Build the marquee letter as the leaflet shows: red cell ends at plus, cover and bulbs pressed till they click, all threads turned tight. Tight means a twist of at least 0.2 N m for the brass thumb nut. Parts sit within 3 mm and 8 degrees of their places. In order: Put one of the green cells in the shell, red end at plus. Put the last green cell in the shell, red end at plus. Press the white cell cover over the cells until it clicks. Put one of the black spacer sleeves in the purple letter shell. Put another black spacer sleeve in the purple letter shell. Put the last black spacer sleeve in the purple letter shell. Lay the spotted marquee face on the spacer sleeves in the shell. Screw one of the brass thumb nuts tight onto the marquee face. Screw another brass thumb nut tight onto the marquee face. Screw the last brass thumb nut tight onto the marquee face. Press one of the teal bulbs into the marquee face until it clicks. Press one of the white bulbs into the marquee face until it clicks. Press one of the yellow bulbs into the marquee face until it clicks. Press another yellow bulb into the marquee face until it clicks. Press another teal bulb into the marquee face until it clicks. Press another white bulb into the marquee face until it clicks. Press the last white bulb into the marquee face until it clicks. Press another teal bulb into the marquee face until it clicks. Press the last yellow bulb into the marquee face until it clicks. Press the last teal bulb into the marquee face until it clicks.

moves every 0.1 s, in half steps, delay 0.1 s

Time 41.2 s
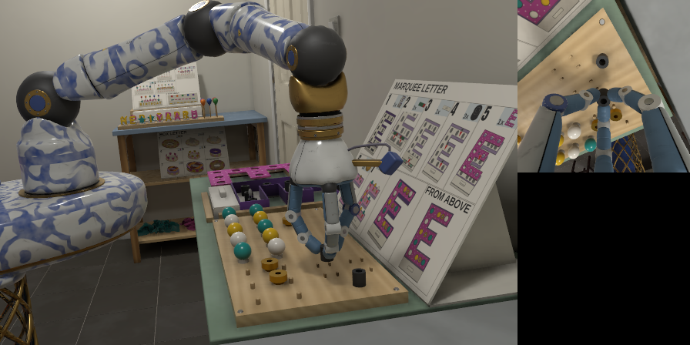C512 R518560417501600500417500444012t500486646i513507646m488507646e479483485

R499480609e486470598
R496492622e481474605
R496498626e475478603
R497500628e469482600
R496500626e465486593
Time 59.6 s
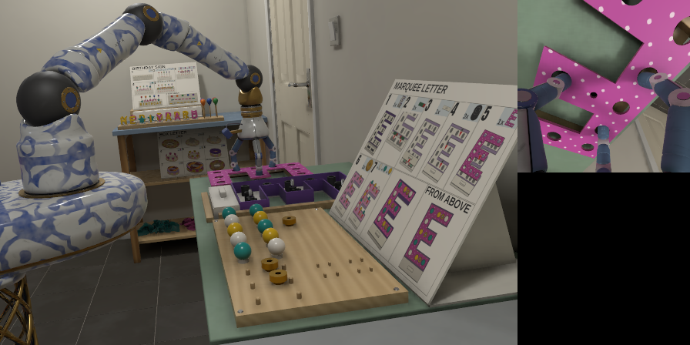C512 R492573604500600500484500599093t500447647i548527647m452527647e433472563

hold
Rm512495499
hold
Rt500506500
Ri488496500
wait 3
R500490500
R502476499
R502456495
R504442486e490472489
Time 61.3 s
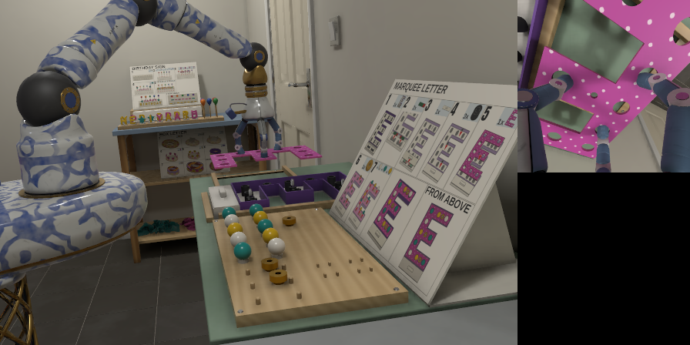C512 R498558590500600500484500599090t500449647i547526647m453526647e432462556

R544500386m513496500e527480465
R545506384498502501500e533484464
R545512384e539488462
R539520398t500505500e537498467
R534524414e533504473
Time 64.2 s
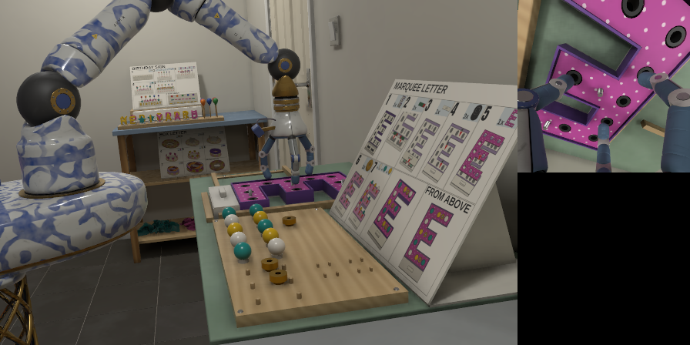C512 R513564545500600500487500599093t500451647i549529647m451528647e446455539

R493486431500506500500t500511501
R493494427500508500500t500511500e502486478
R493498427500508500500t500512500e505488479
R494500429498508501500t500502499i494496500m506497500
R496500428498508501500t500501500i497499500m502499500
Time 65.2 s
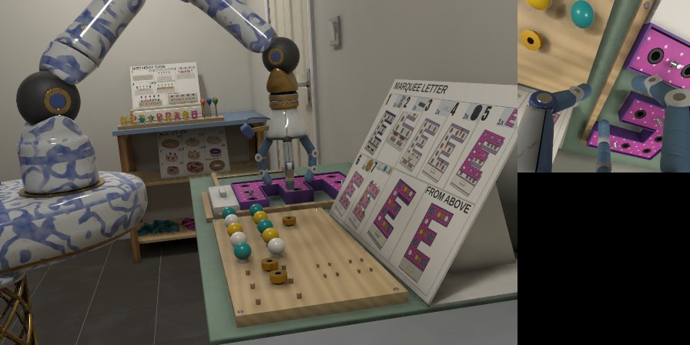C512 R510560508500600500500500600063t500474646i540523646m460523646e448447524

R494500429498508501500i490494500m510494500
R494506429500508500500i490494500m510494500e515504476
R494510429500508500500t500502500i499499500m501499500
R495518435500508500500t500505498i496497498m505497498
R496522446500506500500t500499500i497498500m504498500
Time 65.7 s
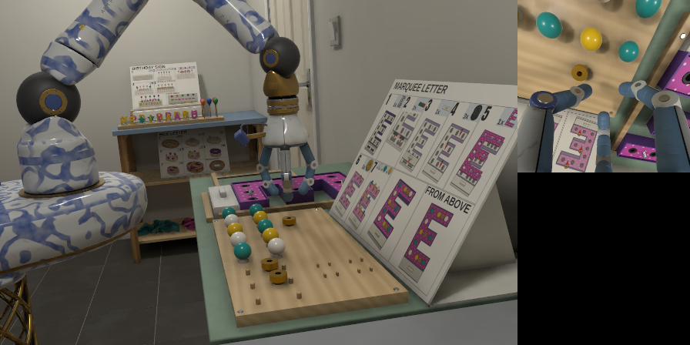C512 R509561489500600500508500600042t500474646i527515646m473515647e452447516

R497520461t500498501
R498514474497502499500i498499501
Rt500502499i498499499m502499499
Rt500500499i499499500m501499500
R500500500500500500500t500499500
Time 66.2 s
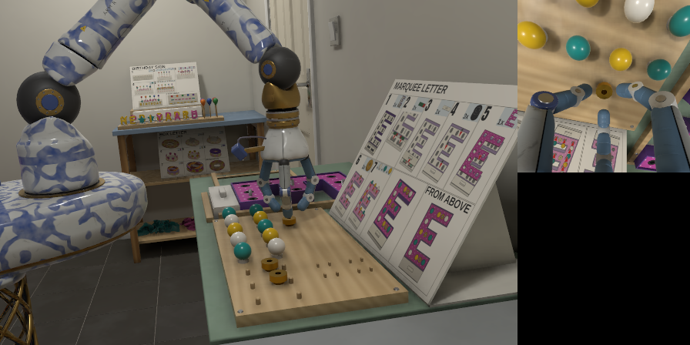C512 R508565480500600500511500599036t500475647i523513646m477513646e456449512

hold
hold
R499506503
R499514503
R500520500
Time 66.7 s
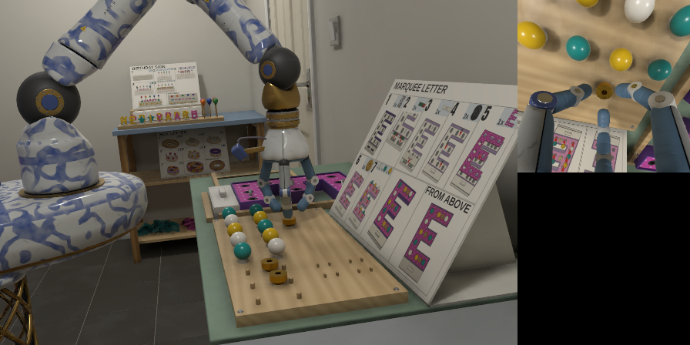C512 R508566480500600500511500599036t500474646i523513646m478513646e456449512

R500520500t500502500i498499500m502499500
R499518498t500505500i496498500m504498500
R499512498i496498500m504498500
R500506500t500505500i496498500m504498500
Rt500505500i496498500m504498500
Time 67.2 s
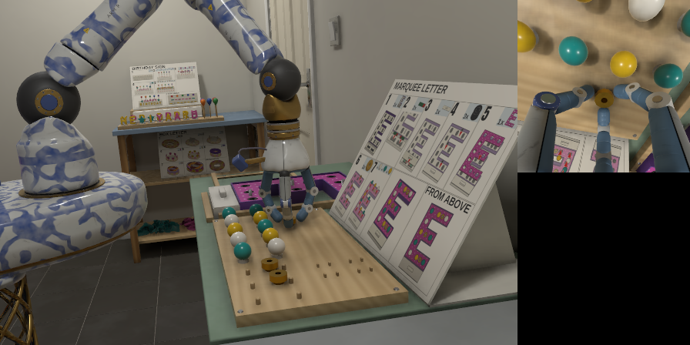C512 R508571480500600500511500599029t500478646i520511646m480511646e458452511

Ri496498500m504498500
Rt500503499i496498498m504497498
Rt500506497i492496496m508495496
Rt500508496i490494494m510494494
R498490501m510495495
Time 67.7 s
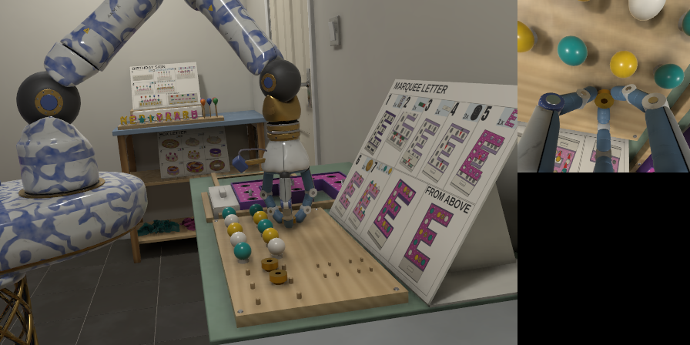C512 R508571480500600500511500599021t500482646i516509646m484509646e459452511

R497476504500498500500
R494460514500490500500i491495496
R489450531500478500500
R480452556500458500500e449464520
R469460579500442500500i490494495
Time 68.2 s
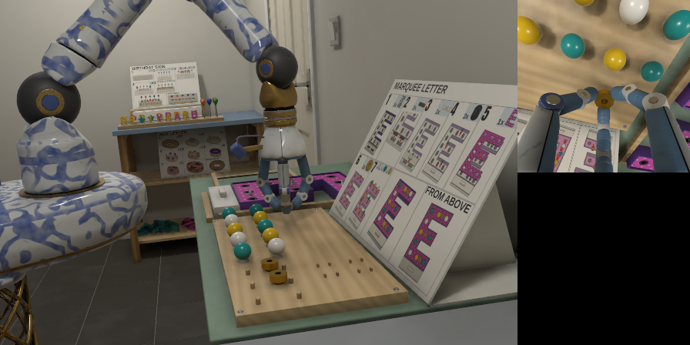C512 R507564483500600500503500600020t500483646i516509646m485509646e453447512

R462478599501428502500t500508497i489494495m510494495
R457492608501420502500
R458502613498416501500t500508496
R458506610500418500500
R462514599501426502500e478496523
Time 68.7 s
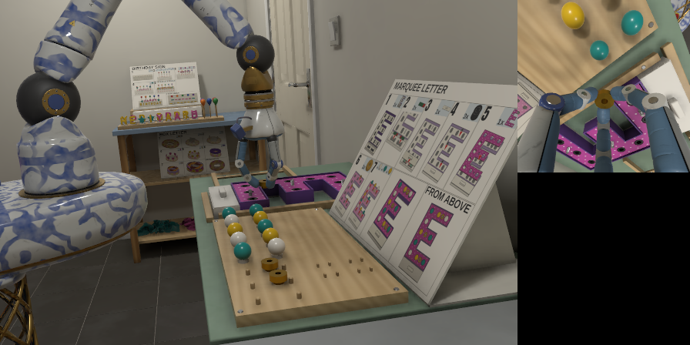C512 R497558509500600500442501581020t500483646i516509646m484509646e439439517

R469518582501438502500
R477516560501458502500
R487510536502474499500
R494504514502488499500
hold
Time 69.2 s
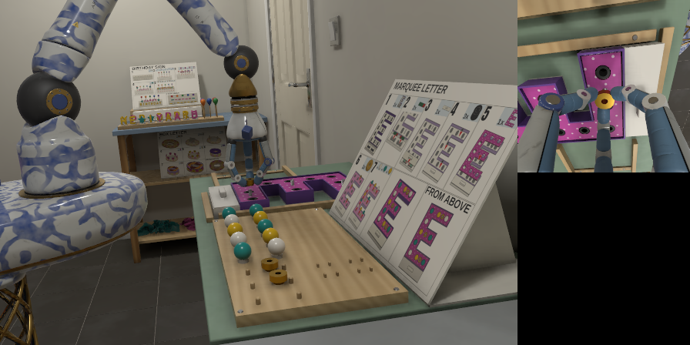C512 R490562528500600500410500544019t500483646i516509646m484509646e436438522

hold
R500500500
Rt500509496i487492493m513494494
R501504502t500512494i484490491m517492491
R502510504i483489490
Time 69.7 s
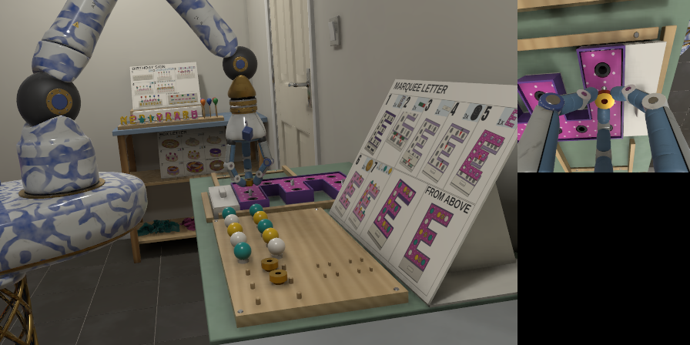C512 R489562528500600500410500543019t500483646i516509646m485509646e436438521

R502514504
R500518500t500512494i482490490m516491491
R499516498
R500514500500504500500t500508497i487493494m510494495
R500506500500530500500
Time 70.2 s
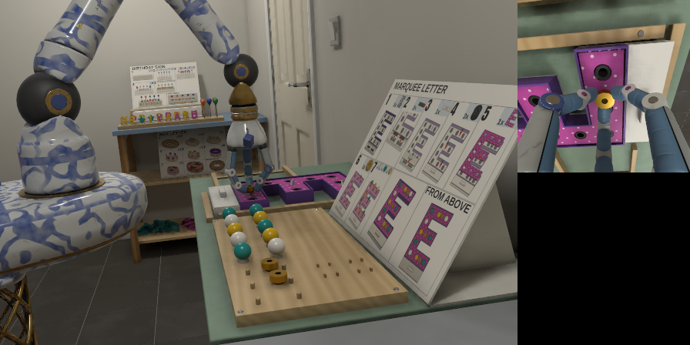C512 R490566529500600500410500543019t500483645i517509646m486509645e438440523

R500502500500560500500
R500502500500590500500t500510495i485493492m512493493e492508531
R499500498500610500500t500512494i483492491m514492492
R499500498500620500500t500513494i482491490m516491491
R499502498501622502500e489516540
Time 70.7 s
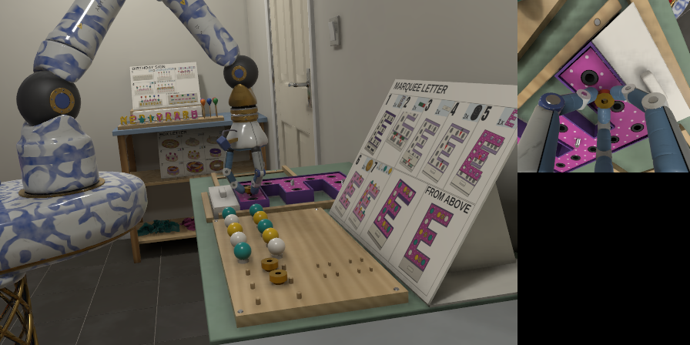C512 R490567528500600500460500592019t500483646i517509646m486509645e437442528

R500500500500622500500
R500500500500622500500
R499500498500622500500e486520541
R499500498500622500500
R498500501500622500500
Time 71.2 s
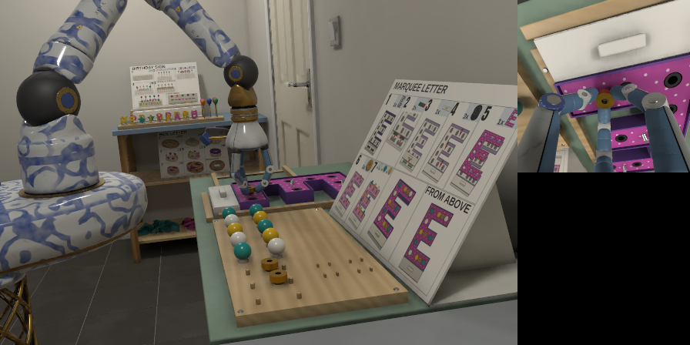C512 R489567528500600500565500576019t500483646i517508646m486509645e434446538

R498500501500624500500e487526543
R498500501500620500500
R498500501500620500500e487532543
R498500501500622500500
R498500501500622500500e486536539
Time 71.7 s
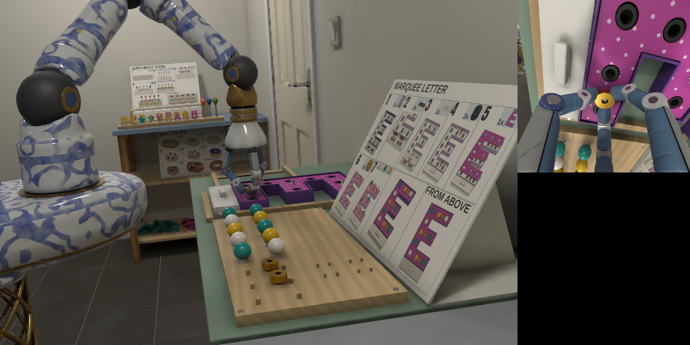C512 R489567528500600500597500475019t500483646i517509646m486509645e430453549

R500500500500622500500
R500500500500620500500e489536535
R501500502500622500500
R501500502500620500500i481491490m515490492e490538532
R501500502500622500500
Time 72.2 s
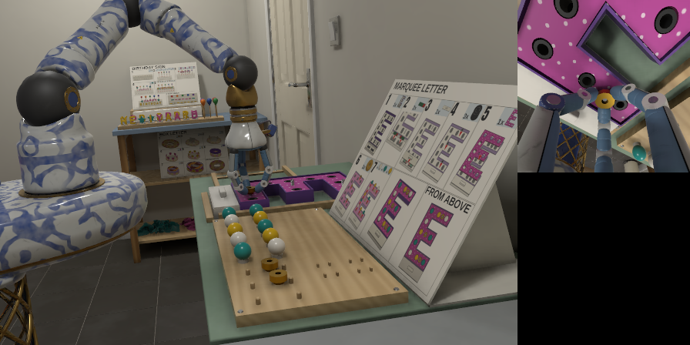C512 R489567529500600500520500402019t500483646i517509646m486509645e427462559

R500500500500622500500
R500500500500622500500e492536524
R500500500500622500500
R501500502500620500500e495536521
R500500500500620500500
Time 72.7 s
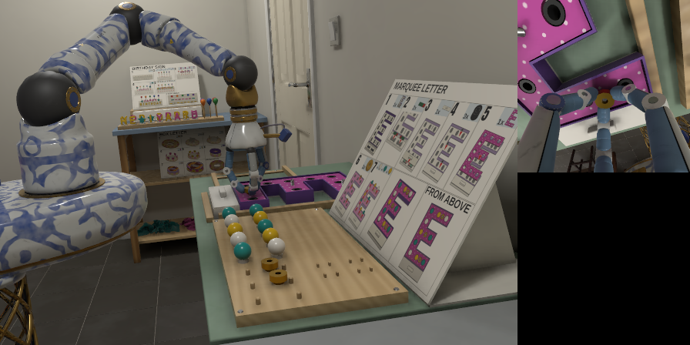C512 R489567529500600500421500438019t500483646i516509646m485508646e425471565

R500500500500602500500t501512494i482491490m514492491
R500500500500582500500e498522510
R500500500500546500500
R500500500
R500500500501502502500
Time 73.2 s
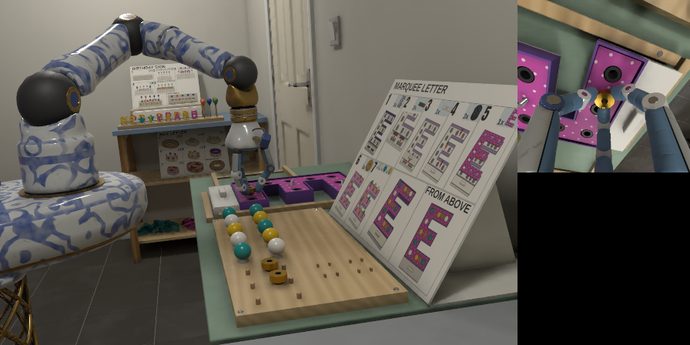C512 R489567529500600500400501504019t500483646i517509646m486508645e424477569

Rt501510495i484493492m512493494
Rt501508496i486494494m509495496
Rt501506497i490495495m507496497
R499498498500502500500t500502499i496498499m503498499
R499498498500498500500t500499500i501500500m500500499
R499498498500472500500i501501500m499500500
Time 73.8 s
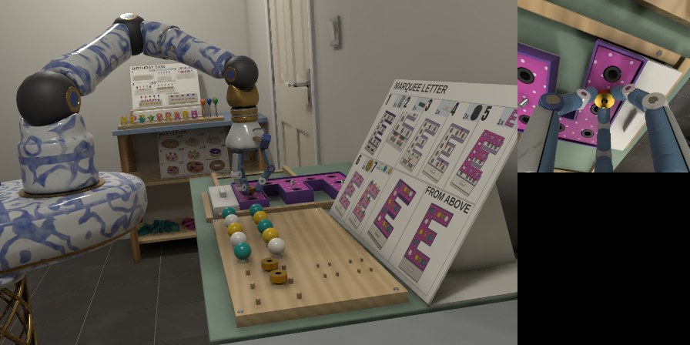C512 R489567529500600500400500504020t500482646i517509646m485509646e425477569

R499498498500438500500t500499500i501501500m499501500e502488495
R501498497500408500500t500498500i502501500m499501500
R500500500500388500500t500494500i505503500m496504500
R500500500499378498500t500493500i505503500m495504500e501466481
R500498500501376497500t500495500m495503500e501470481
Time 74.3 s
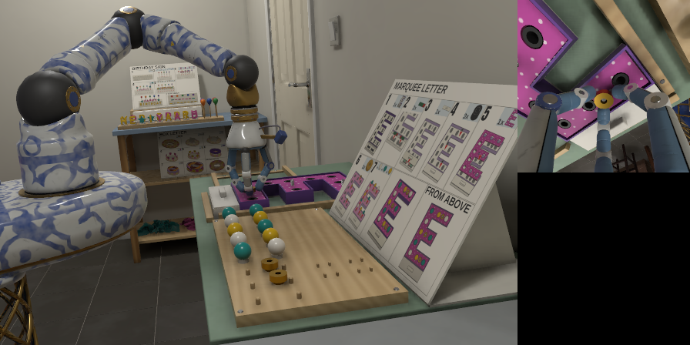C512 R489567528499600500416499446027t500478646i520511646m482510646e425473566

R500498500500378500500
R500500500500378500500
R500500500500378500500i500501500e508466476
R499498498500378500500
R502498499500378500500
